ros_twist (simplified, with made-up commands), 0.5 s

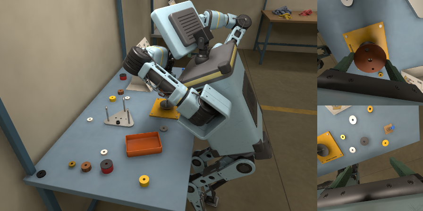R 263 -394 267, 0 0 -100, 0 -100 0, 110. L 333 -66 131, 1 1 -100, 94 -35 1, 88. Base. Camera -29 984 774, 30 -77 -56, -94 -35 -1

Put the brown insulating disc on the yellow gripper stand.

right_twist: {linear: {x: 0.000, y: 0.000, z: 0.000}, angular: {x: 0.00, y: 0.00, z: 0.00}}
right_gripper: {position: 0.110}
left_twist: {linear: {x: -0.011, y: -0.013, z: -0.027}, angular: {x: -0.01, y: 0.00, z: -0.01}}
left_gripper: {position: 0.078}
cmd_vel: {linear: {x: 0.000, y: 0.000}, angular: {z: 0.000}}
